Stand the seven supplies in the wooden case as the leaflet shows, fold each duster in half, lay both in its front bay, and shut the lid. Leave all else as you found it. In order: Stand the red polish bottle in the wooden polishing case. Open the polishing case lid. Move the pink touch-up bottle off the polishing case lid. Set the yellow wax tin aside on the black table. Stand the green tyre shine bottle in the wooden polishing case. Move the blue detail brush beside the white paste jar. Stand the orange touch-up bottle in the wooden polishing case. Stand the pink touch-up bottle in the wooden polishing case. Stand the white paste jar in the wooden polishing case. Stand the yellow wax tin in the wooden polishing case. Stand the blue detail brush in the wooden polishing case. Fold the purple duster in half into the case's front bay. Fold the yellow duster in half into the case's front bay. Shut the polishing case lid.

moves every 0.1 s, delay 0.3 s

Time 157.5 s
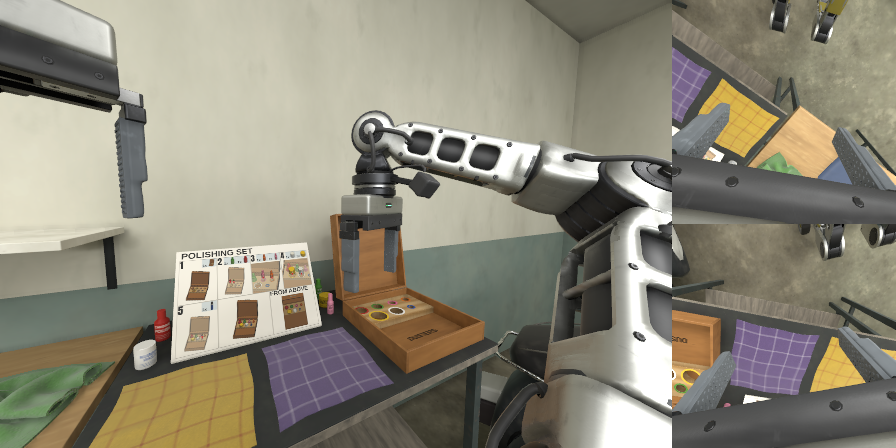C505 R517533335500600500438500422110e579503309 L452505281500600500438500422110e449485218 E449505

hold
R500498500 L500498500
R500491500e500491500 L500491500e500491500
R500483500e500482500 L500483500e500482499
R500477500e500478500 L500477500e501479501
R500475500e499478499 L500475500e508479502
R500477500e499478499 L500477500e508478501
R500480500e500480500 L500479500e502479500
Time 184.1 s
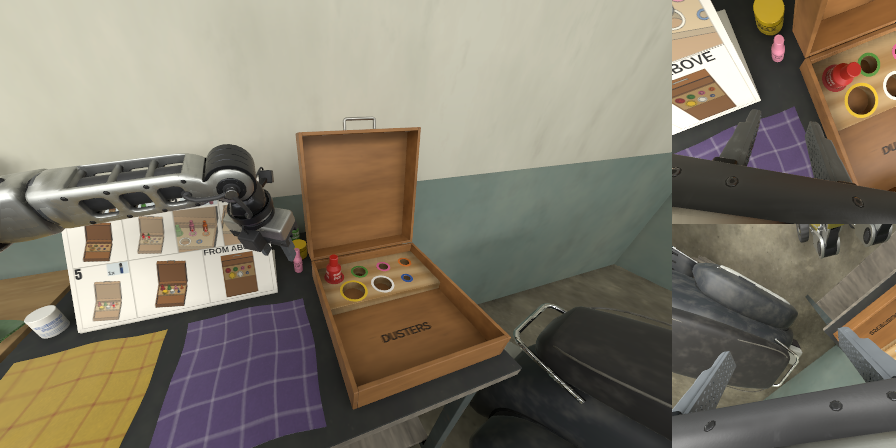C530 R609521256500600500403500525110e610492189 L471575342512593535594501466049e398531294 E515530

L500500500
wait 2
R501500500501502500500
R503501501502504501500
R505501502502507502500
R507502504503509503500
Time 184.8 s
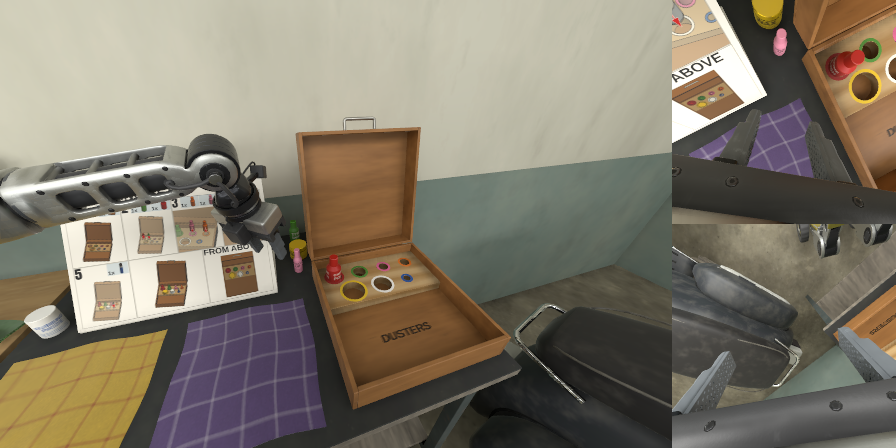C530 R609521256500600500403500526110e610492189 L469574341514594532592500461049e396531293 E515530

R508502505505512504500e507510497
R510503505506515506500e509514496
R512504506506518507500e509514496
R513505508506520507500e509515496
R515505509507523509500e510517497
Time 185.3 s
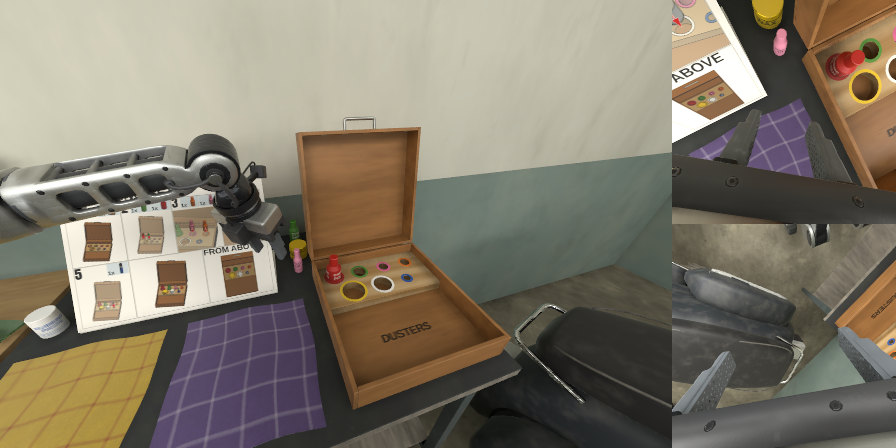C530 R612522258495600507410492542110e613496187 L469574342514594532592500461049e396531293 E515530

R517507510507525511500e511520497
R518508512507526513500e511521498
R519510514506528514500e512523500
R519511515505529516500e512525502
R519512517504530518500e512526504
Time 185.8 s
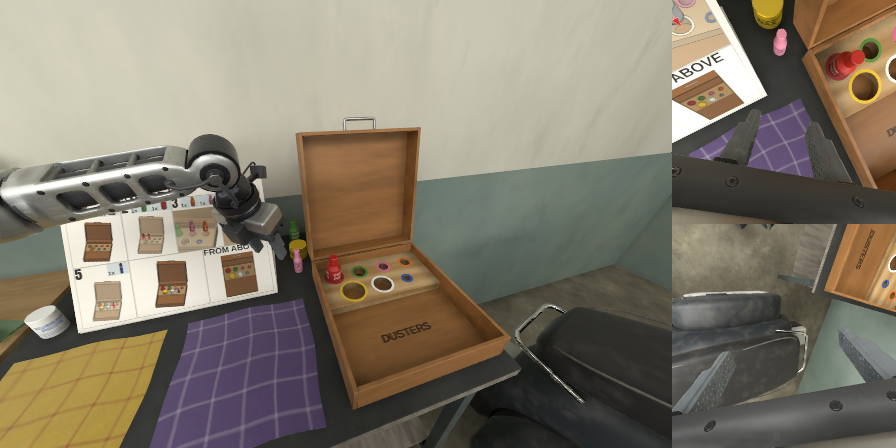C530 R621525263484596524438471573110e619506186 L469574342514594532592500461049e396531293 E515530

R520514519503531520500e511527504
R519516522502531522500e511527507
R517518525501531524500e511528511
R516519527499531526500e510529513
R514519530497531527500e509528516
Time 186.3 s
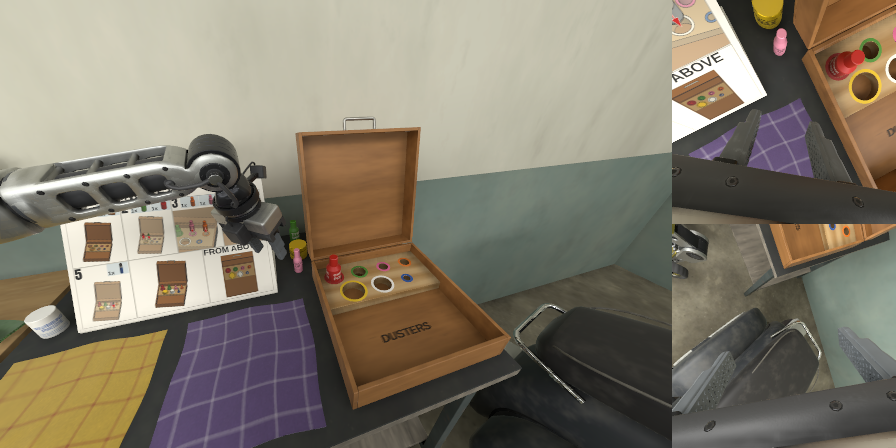C530 R631532272472585544500454589110e625520189 L469574342514594532592500461049e396531293 E515530

R511520533496530528500e509527518
R509521536495529529500
R505520538494528529500e506525524
R502521540492526529500e504521525
R498520543491525529500e502518527
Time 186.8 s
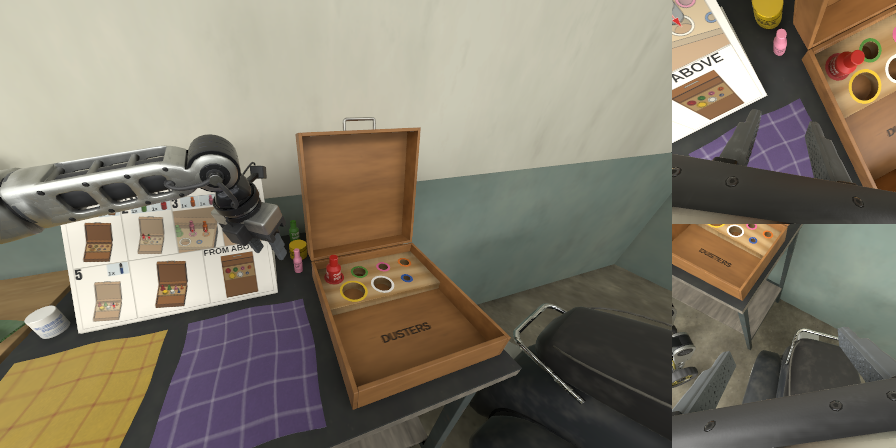C530 R639543289463570560568477569110e630536199 L469574342514594532592500461049e396531293 E515530

R494518545491524529500e501516530
R490517545490522529500e499516532
R487515545489521528500e497513532
R484513546489520527500e496509532
R480510545489519526500e495506532
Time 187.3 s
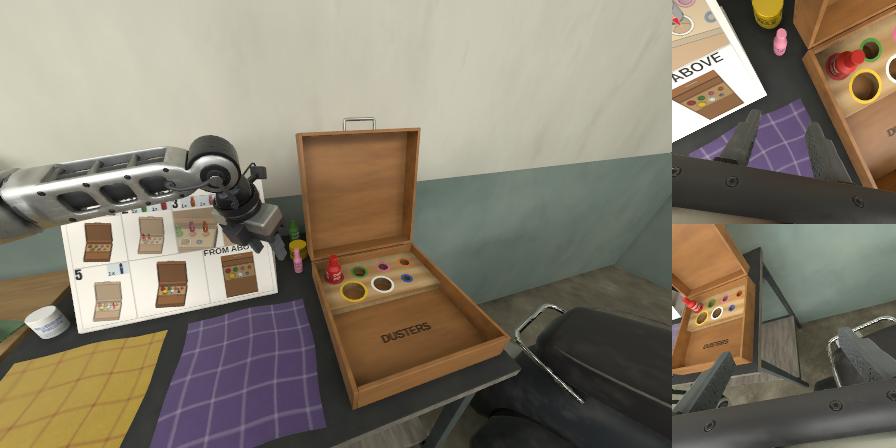C530 R638554312458559569590532528110e631547215 L469574341514594532592500461049e396531293 E515530

R478508544488518524500e493505533
R476506543488517522500e491503533
R475504541489516521500e490501530
R474501538490515520500e490498529
R474499536491514518500e490495528
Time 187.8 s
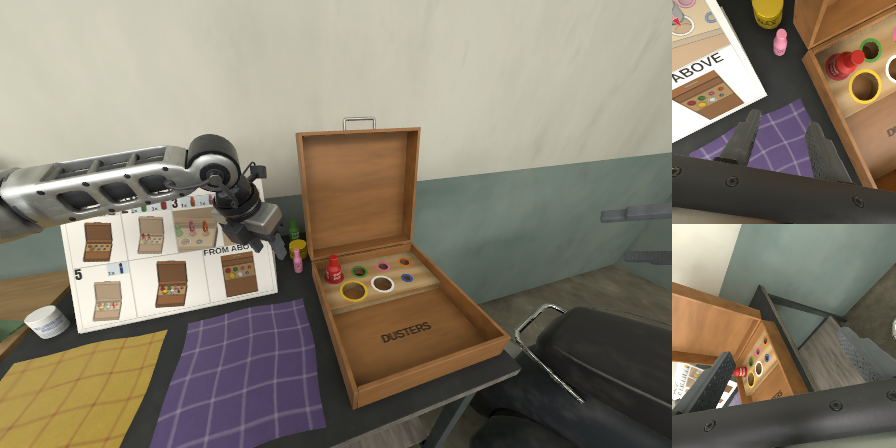C530 R627560337456553572566574486110e627550234 L469574342514594532592500461049e396531293 E515530

R473498534491513516500
R474496531492512515500
R475495528493511514500
R476494525493510512500
R477493523494509511500e489488519
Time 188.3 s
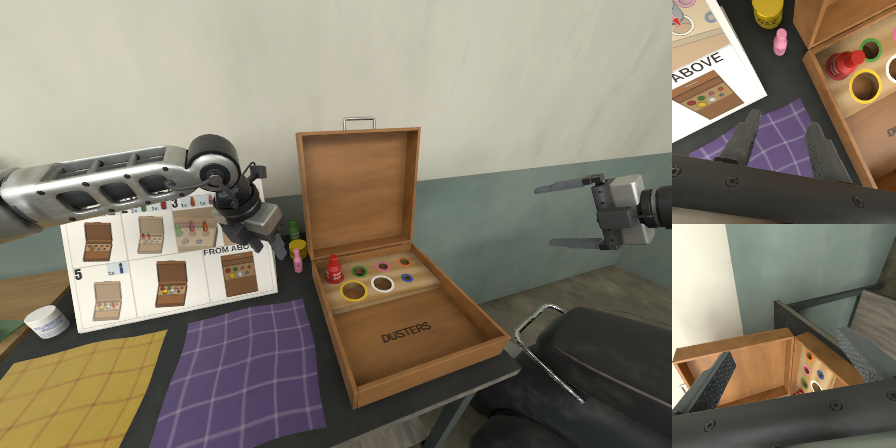C530 R611560359457551574527586456110e621548250 L469574341514594532592500461049e396531293 E515530

R480493520495509510500
R482494517496508508500
R483494515496507507500
R486494513497506506500
R489495510498505505500
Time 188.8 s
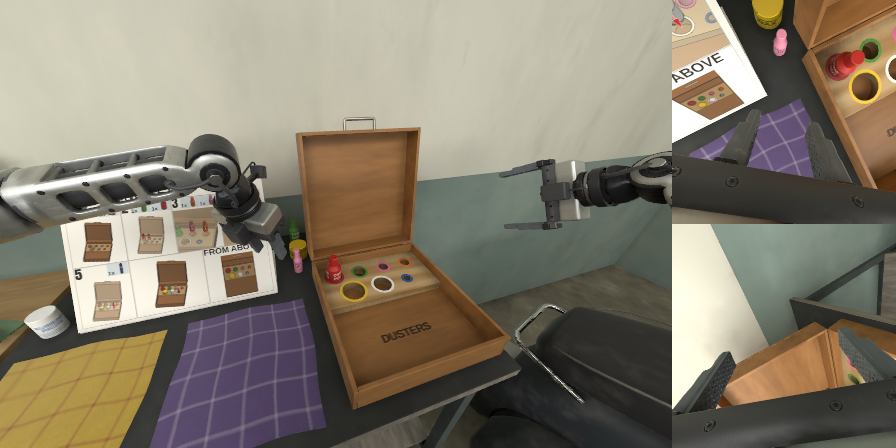C530 R600557371459551576503583445110e615543260 L469574342514594532592500461049e397531293 E515530

R491496508499503504500
R493497506499502502500
R495498503499502501500
hold
hold
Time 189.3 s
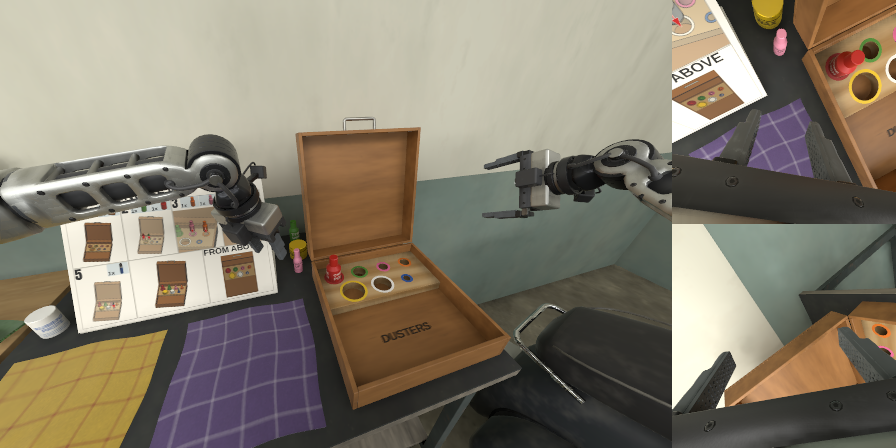C530 R594554377461551577490580441110e611541264 L469574342514594532592500461049e396531293 E515530

hold
hold
R500500500500500500460
R500500500500500500460
R500500500500500500460
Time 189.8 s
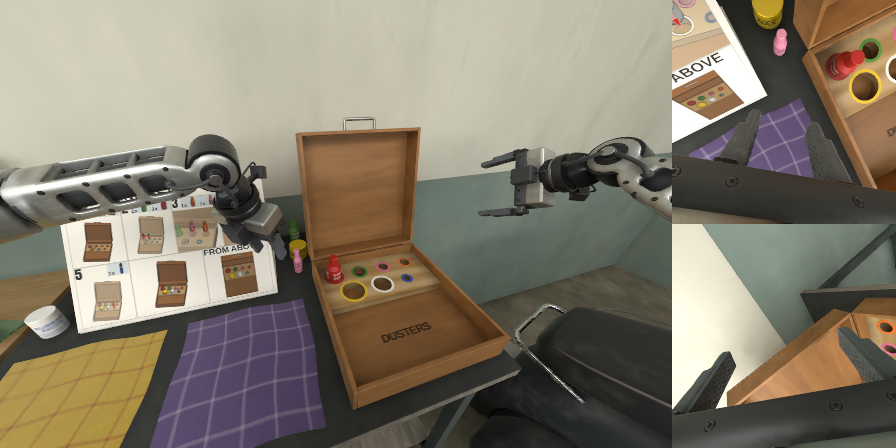C530 R593554377462551577488580441110e611541264 L469574342514594532592500461049e396531293 E515530

R500500500500500500460
R500500500500500500466
hold
R497499501
R486493503502500499500
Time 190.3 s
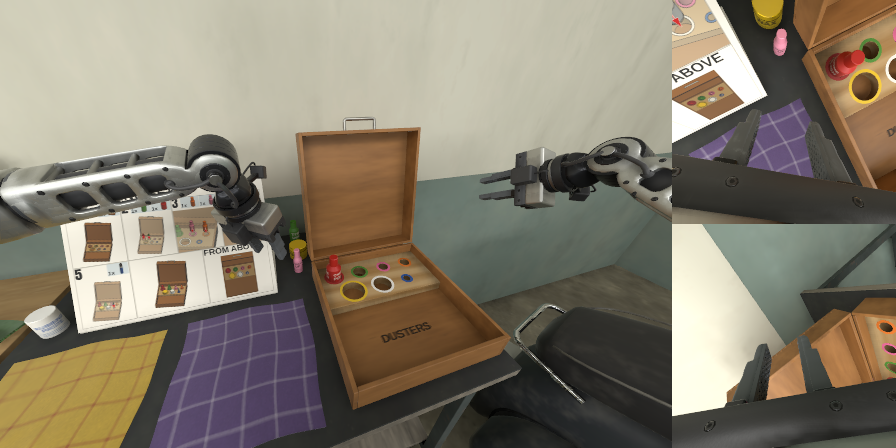C530 R593554377462551577488580441021e611541264 L469574342514594532592500461049e396531293 E515530

R473485505505500498500
R463479508506500497500
R456476509507500496500
R453475509507500496500
R454475509507500497500e487484510
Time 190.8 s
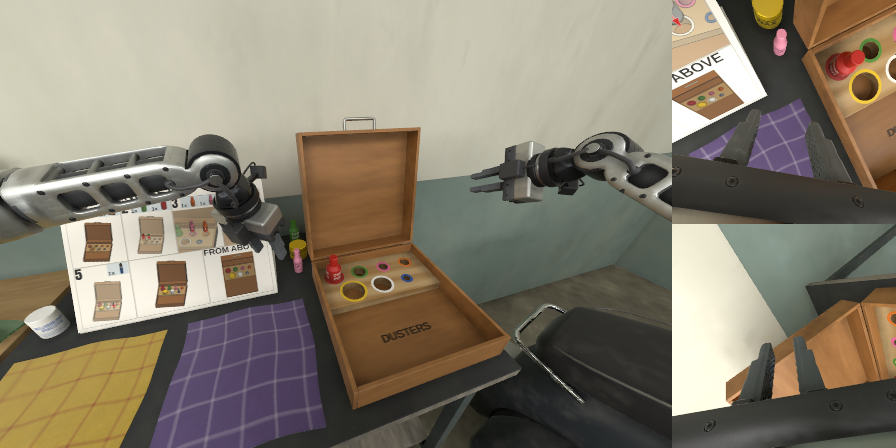C530 R582548380463548580491583446021e609539266 L469574342514594532592500461049e396531293 E515530

R454474509507500497500
R454474509507500496500
R453475509507501496500
R454475509507501496500
R454475508508500496500
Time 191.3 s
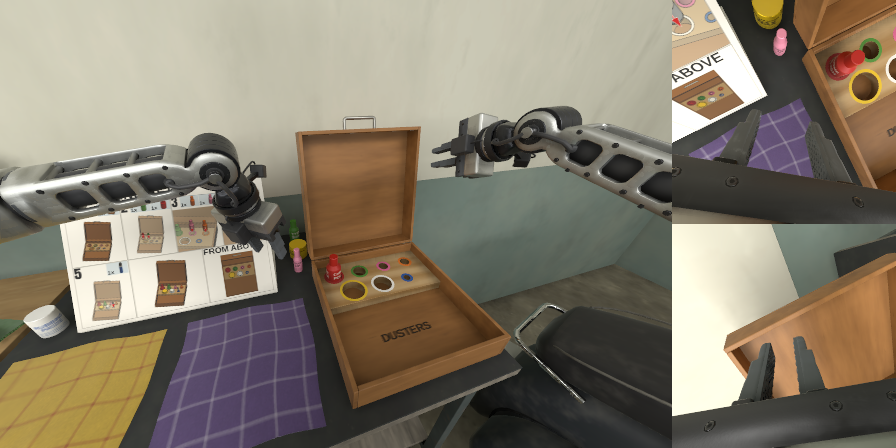C530 R557533385467539586497591458021e601530273 L469574342514594532592500461049e397531293 E515530

R454475508508500496500
R454475509507500496500
R456475509507500497500
R464480507506501497500
R474485504504501498500
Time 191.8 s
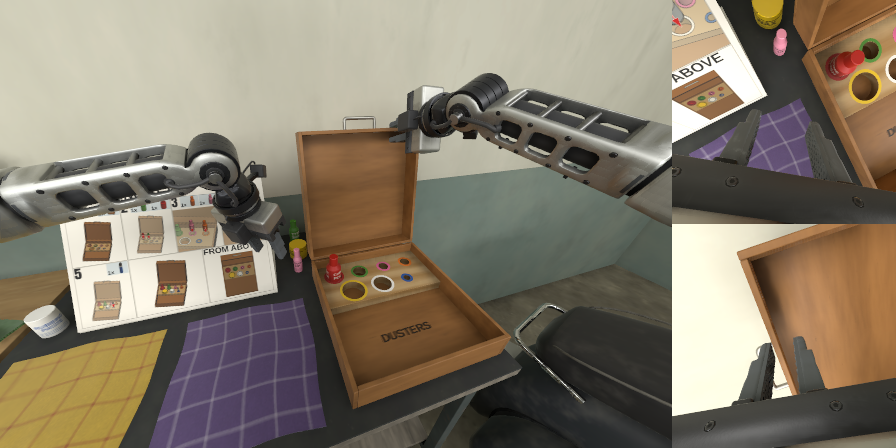C530 R531520390470529591504595471021e584522281 L469574342514594532592500461049e397531293 E515530

R486492502502500499500
hold
hold
hold
hold
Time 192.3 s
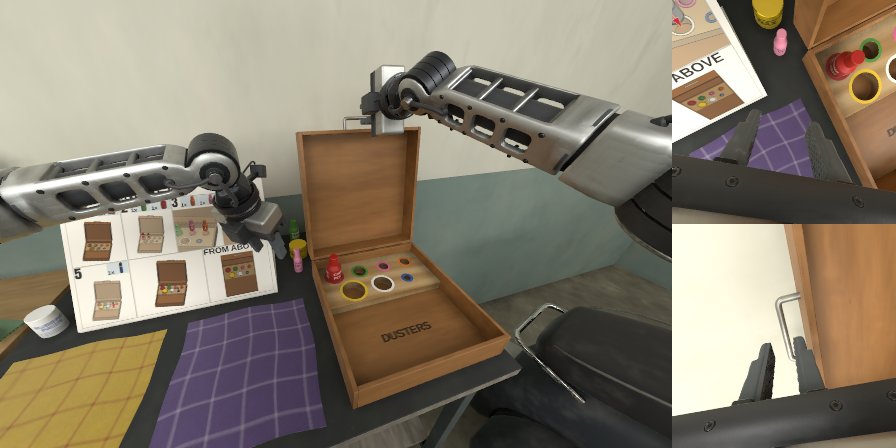C530 R519513392471524593507597477021e573519283 L469574342514594532592500461049e397531293 E515530

R500501502
R498503510
R494505518
R492505521
R494504519
R497503511
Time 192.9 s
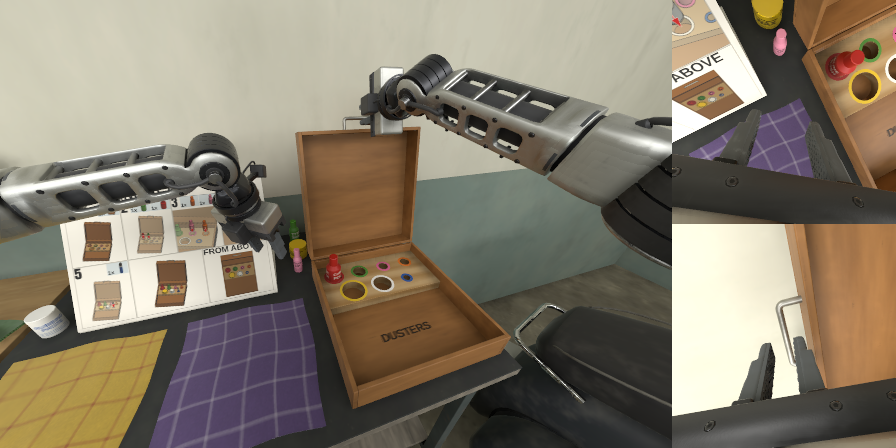C530 R517514397471524593507597476021e568520285 L469574342514594532592500461049e397531293 E515530

hold
hold
hold
R500500500501500500478
hold
hold
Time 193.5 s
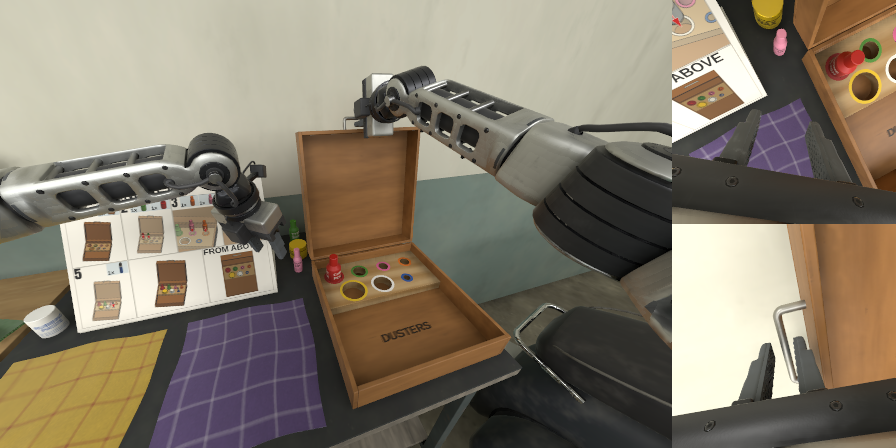C530 R516515401471524593507597477021e558521286 L469574342514594532592500461049e396531293 E515530

hold
R500497499
R502495494500499500500
R504494486499498499500
R507492476499497500500e539491494
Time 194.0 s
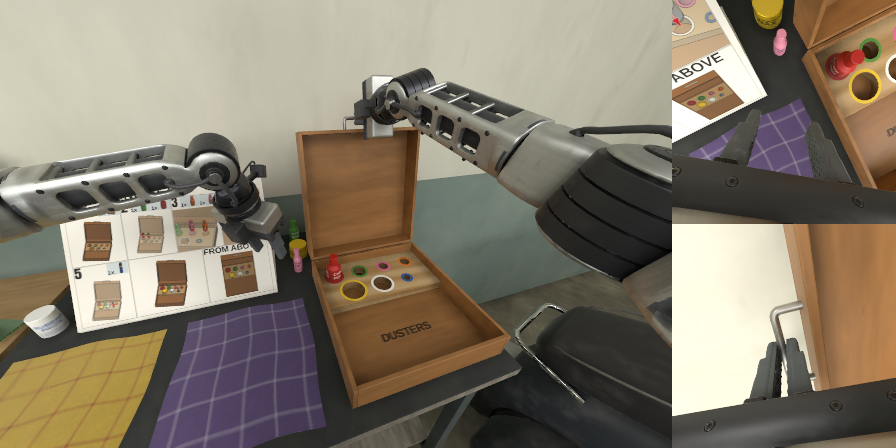C530 R516516401471524593506597477008e559521286 L469574341514594532592500461049e397531293 E515530

R510491467498496500500
R513492458497495500500
R514494453497495500500
R515497450496495500500
R515500450496494501500
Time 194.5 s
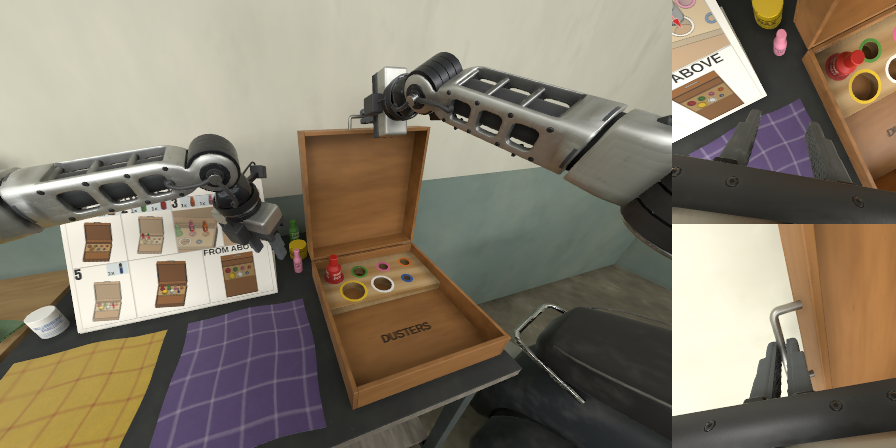C530 R520514386465528589508596473008e580519281 L469574341514594532592500461049e396531293 E515530

R515504450496494501500
R515508450496494501500e538504473
R515511451496494501500e536505471
R515514452495494501500e532507471
R515518453495494501500e530511470
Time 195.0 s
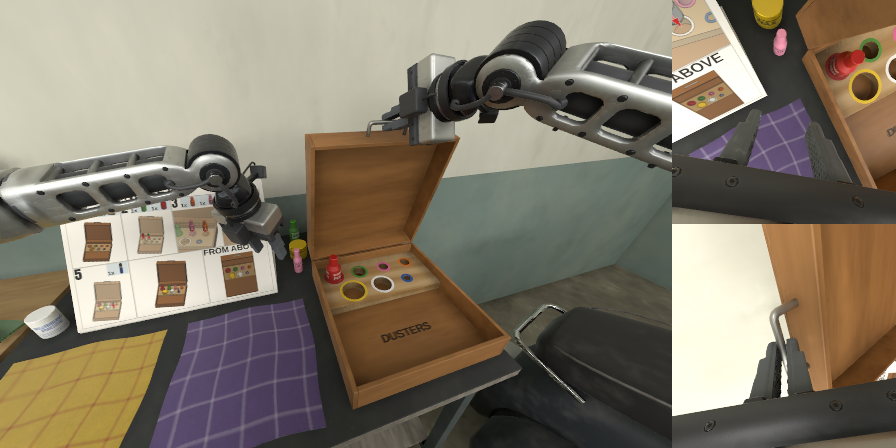C530 R528516360456534583510594466008e604520268 L469574341514594532592500461049e396531293 E515530

R514521455495495501500e528513469
R514524456495495501500e525514468
R514527458495494501500e523515466
R513530460495494501500e521516465
R512533462495495501500e518517465
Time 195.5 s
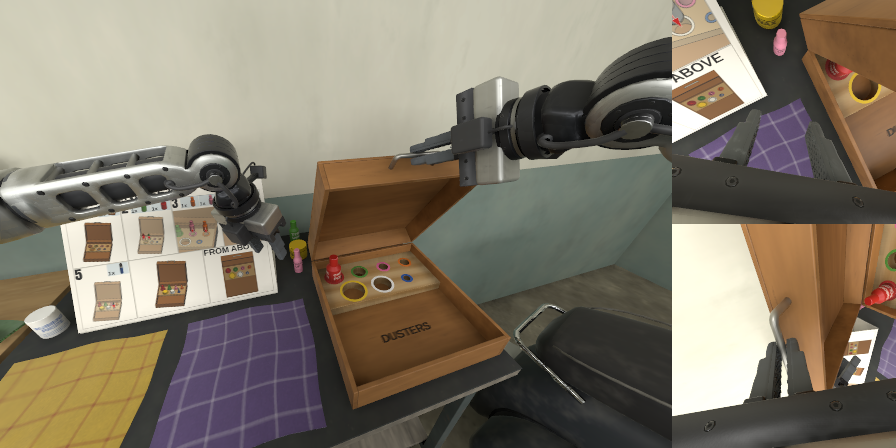C530 R536528332446541574512590459008e620526251 L469574341514594532592500461049e397531293 E515530

R512536464495495501500e516517463
R511539466494495502500e513516463
R511541469494495502500e510513463
R510543472494495502500
R509544475495495502500
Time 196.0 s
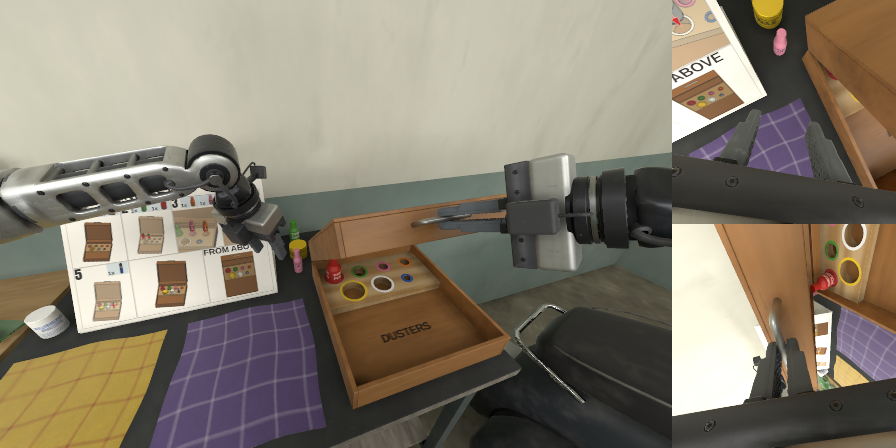C530 R542545314438545565514587454008e629535232 L469574342514594532592500461049e397531293 E515530

R508546477495496502500
R507548480494496502500
R506549483494495502500
R505545488495496502500
R504539491496497502500
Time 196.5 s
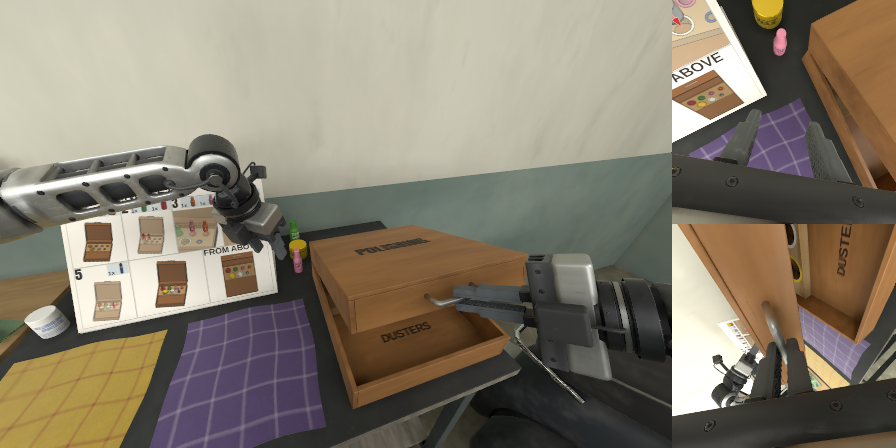C530 R546572299430548553517583446008e631542216 L469574342514594532592500461049e396531293 E515530

R503532495496498502500
R502526497497498502500
R502519499498499501500
R502514500498499501500
R501510500
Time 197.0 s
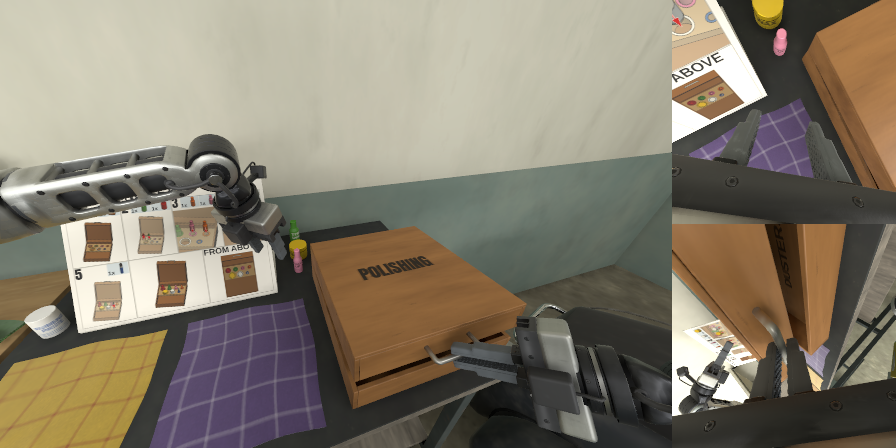C530 R547589295426549546518580443008e631546214 L469574342514594532592500461049e396531293 E515530

R501507501499500501500
hold
hold
hold
L501503505498505502500
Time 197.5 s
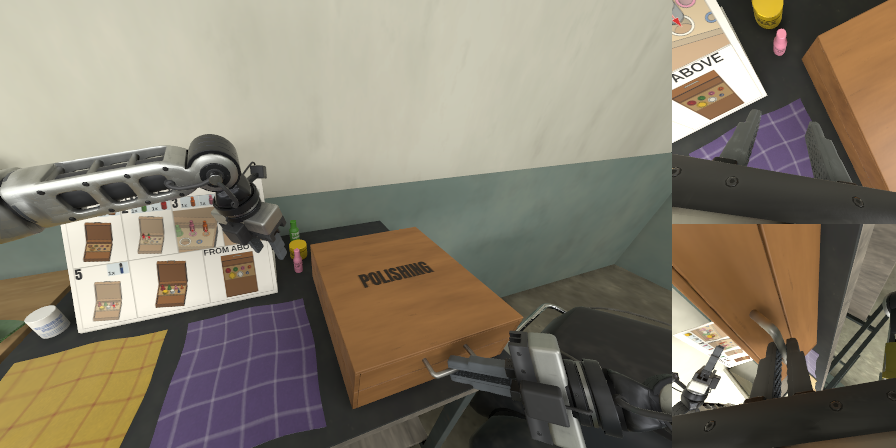C530 R547595294425550544518579442008e631548215 L469574342514594532592500461049e396531293 E515530

L503505510497510504500
L505507514496513505500
L505507516496515505500e514497512
L505508516496516506500
L505507517496516506500
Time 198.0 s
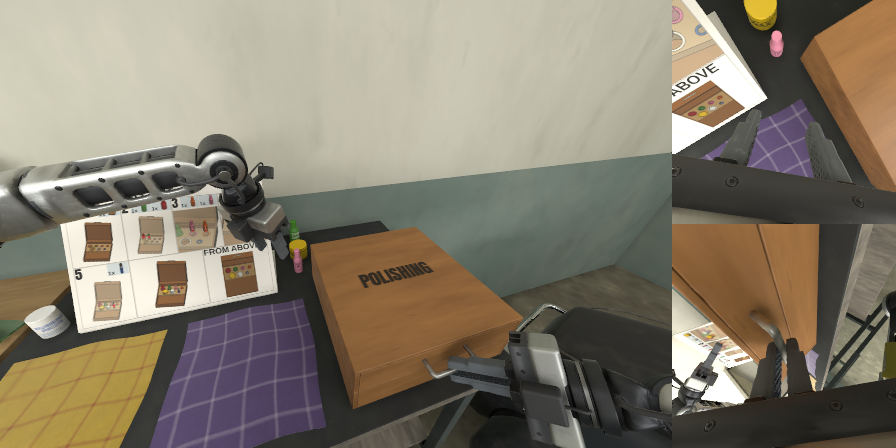C530 R547595294425550544518579441008e631548215 L470576345513596527586502450049e400531297 E515530

L505508517496516505500
L505507517496516505500
L505507516496516506500
L505507517496516506500
L505507517496516506500
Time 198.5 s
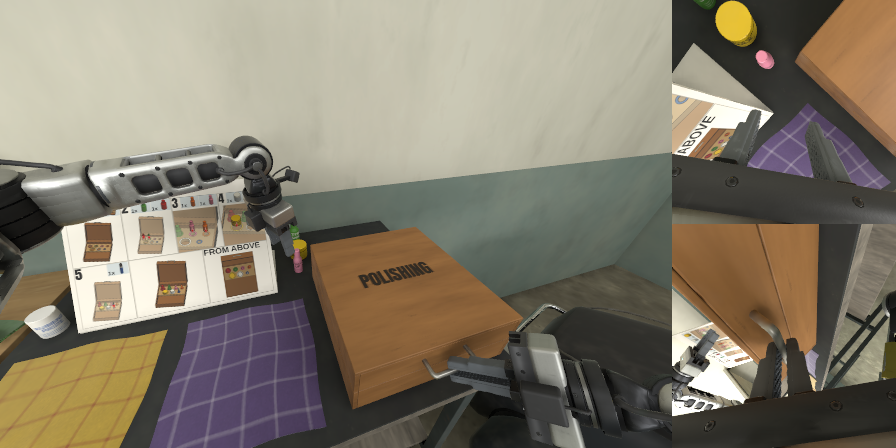C530 R547595294425550544518579441008e631548215 L473580355509598515566505425049e410531304 E515530

L504507517496516506500
L504507517496516505500
L504507518496516506500
L504508518497516506500
L504507517497516505500
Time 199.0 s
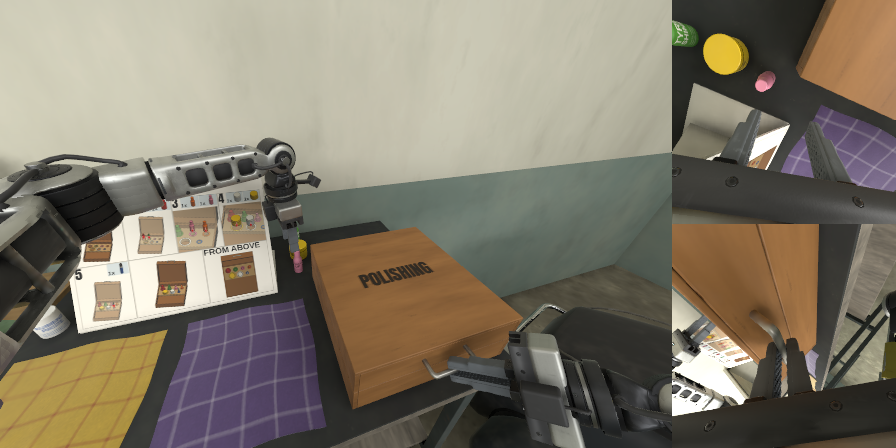C530 R547595294425550544518579441008e631548215 L475584364501600505540504408049e423531311 E515530

L504506514497514505500
L503504511497511504500
L501502507499506502500
L500501502
hold
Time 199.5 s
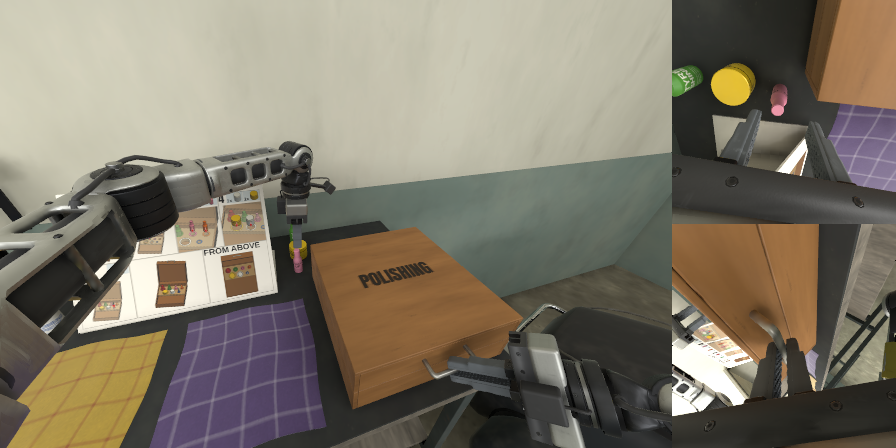C530 R547595294425550544518579441008e631548215 L477587373492600499512500401049e439533315 E515530

hold
L499513502
L497526502
L497533501
L497532501
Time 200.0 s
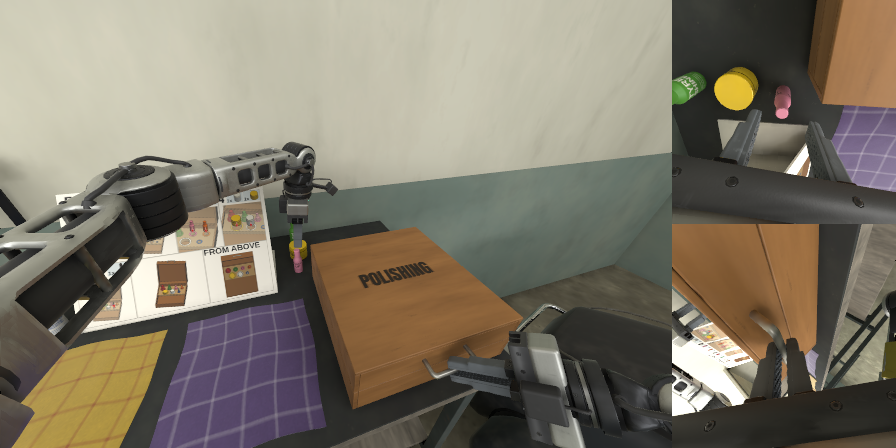C530 R547595294425550544518579441008e631548215 L477589373492600499512500401049e439534315 E515530

L497531500
L498526499
L499515500
hold
hold
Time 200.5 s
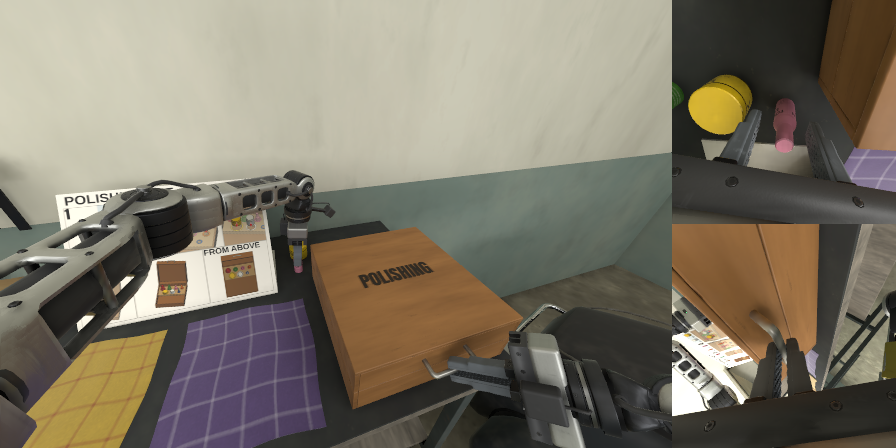C530 R547595294425550544518579441008e631548215 L475606373492600499512500401049e439542315 E515530

L500500500
L500500500500500500460
L500500500500500500460
L500500500500500500460
L500500500500500500477
L500498500
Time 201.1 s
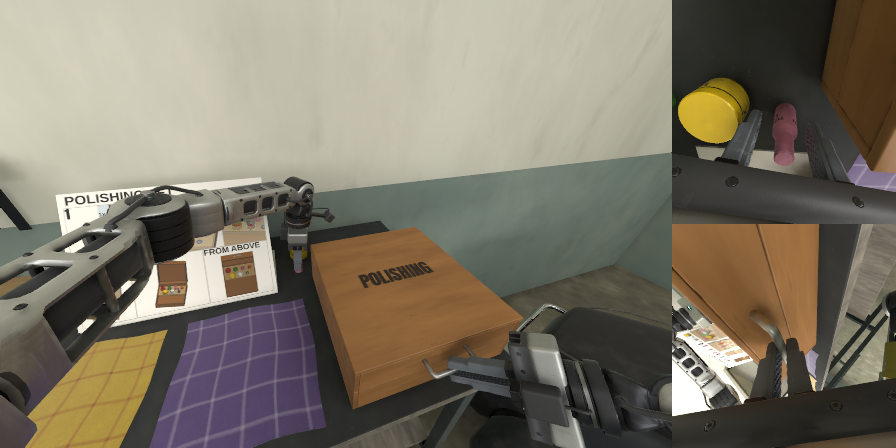C530 R547595294425550544518579441008e631548215 L475607373492600499512500401023e439542315 E515530

L500486500
L500474499500499500500
L500472493500495500500
L500478487500490500500
L499488482499486500500
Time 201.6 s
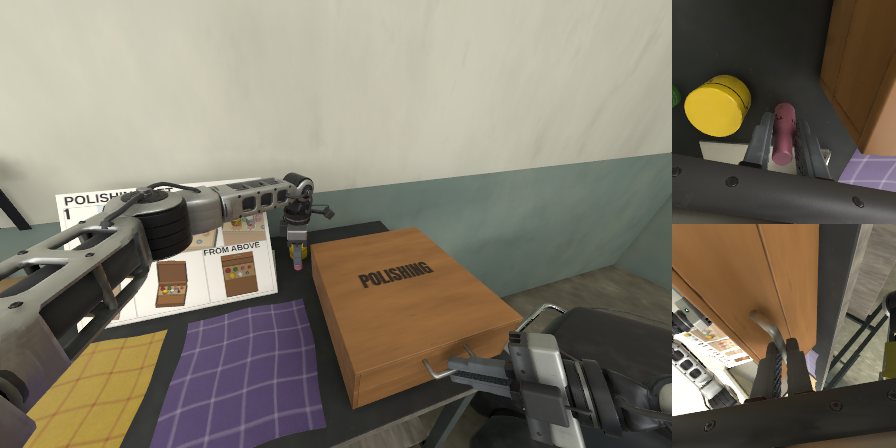C530 R547595294425550544518579441008e631548215 L475600373492600499514500401023e438540315 E515530

L500497479499484500500
L500501478500483500500e484495496
L500502477500482500500e483496495
L499502476499482500500
L499502477499482500500
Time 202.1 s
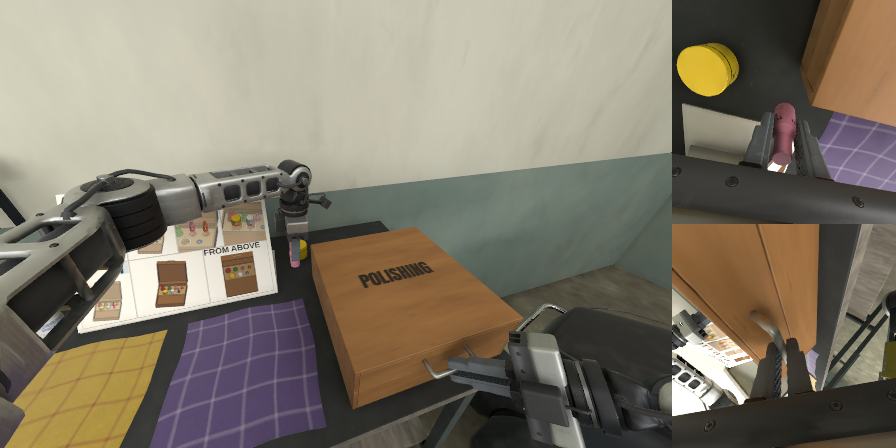C530 R547594294425550543518579441008e631548215 L475596363492600497538501407023e429535313 E515530

L500502477499482500500
L500502477500483500500
L500502477500483500500
L500502477499482500500
L500502477499482500500
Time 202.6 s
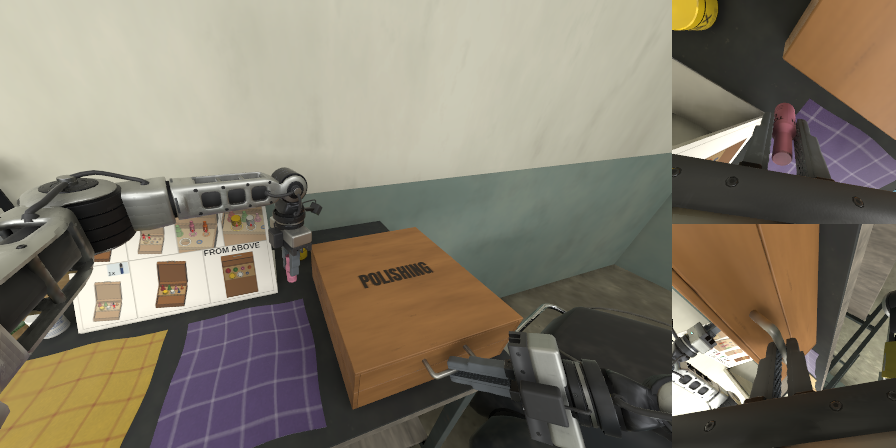C530 R547595294425550543518579441008e631548215 L475597350494600495567500425023e421536310 E515530

L500502478500482500500
L500503479500482500500
L500506481499484500500
L500514487499490500500
L500521493500496500500
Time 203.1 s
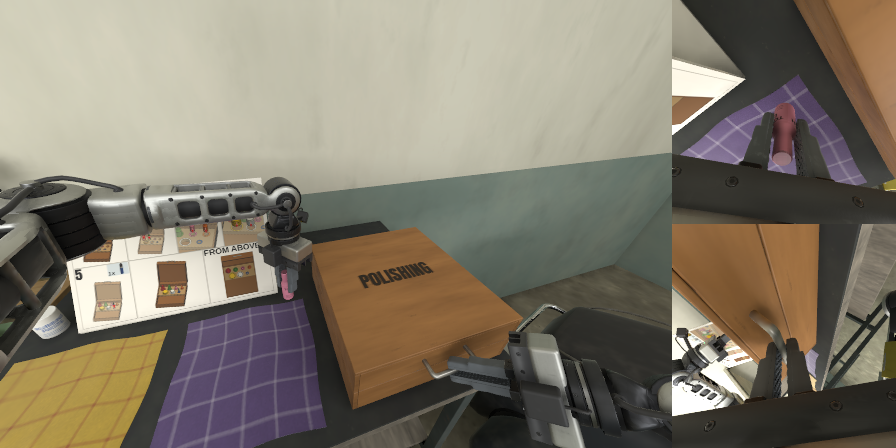C530 R547595294425550543518579441008e631548215 L475598338496600493588500452023e414536307 E515530

L500518497
L500511499
L500506501
L500504501
hold
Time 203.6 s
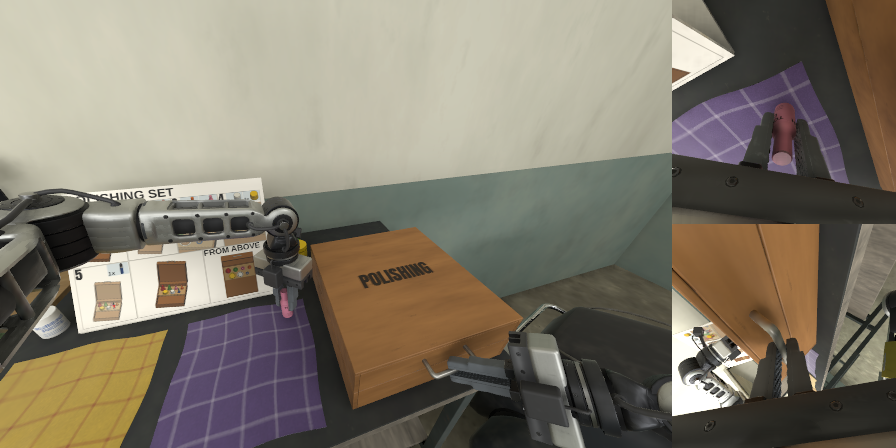C530 R547595294425550543518579441008e631548215 L475606334497600492592500461023e413540306 E515530

hold
hold
L500500500500500500512
hold
hold
hold
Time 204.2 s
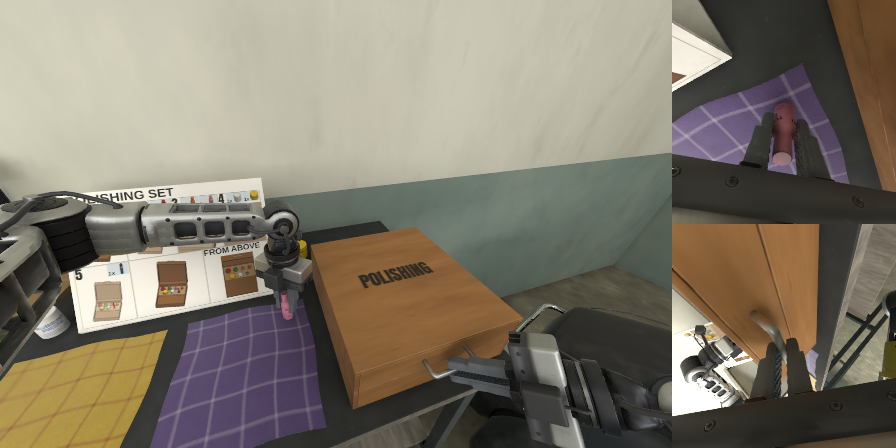C530 R547595294425550543518579441008e631548215 L475607334497600492592500461035e413540306 E515530

L500492501
L500477502
L501465506500499500500e501482500
L503460511501497500500
L503466516503493501500
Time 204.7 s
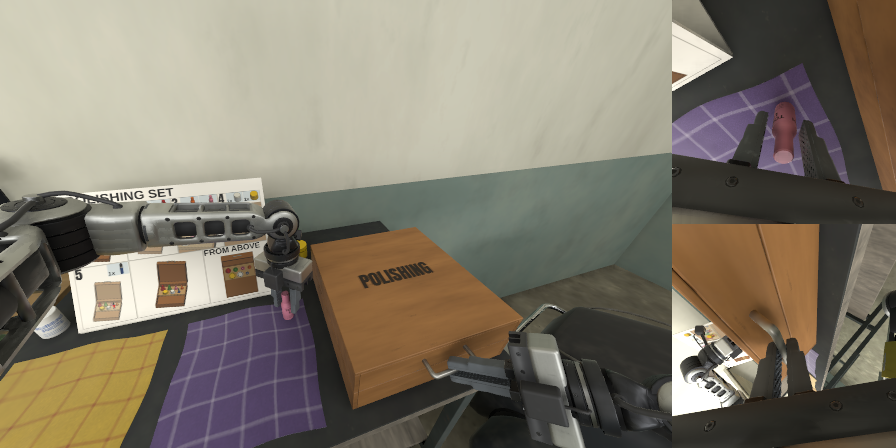C530 R547595294425550543518579441008e631548215 L475603334497600492592500461035e413539306 E515530

L503477520506487501500
L503486523507483501500
L503490526507483501500
L503491527508483501500
L503492527508483501500
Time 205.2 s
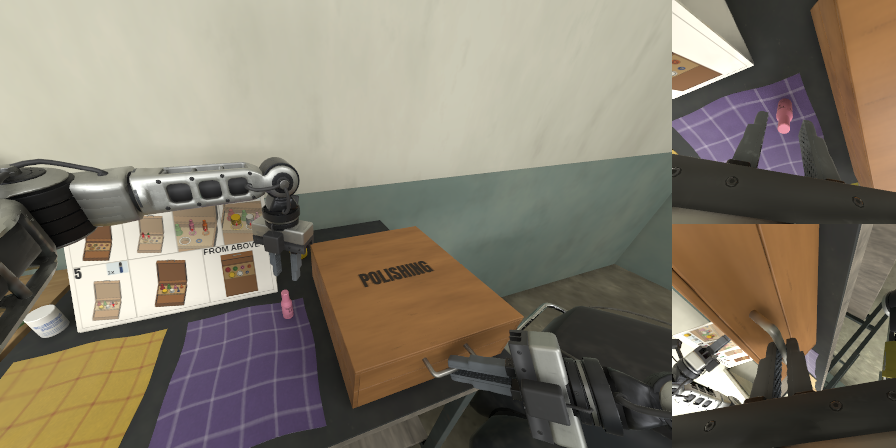C530 R547594294425550543518579441008e631548215 L476586343496600499598503478035e416530307 E515530

L503492527508483501500
L502491527508483501500
L502491527508483501500
L502491526508483501500
L502491526508483501500
